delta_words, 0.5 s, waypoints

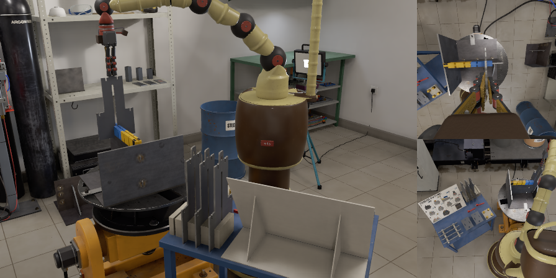R -444 307 1743, 0 100 1, -55 -1 84, 5. Base. Camera 1439, 0 34 94, 100 1 0

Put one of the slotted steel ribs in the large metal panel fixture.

R left 1 down 137 near 1 tipaway 0 close 5 B500500500
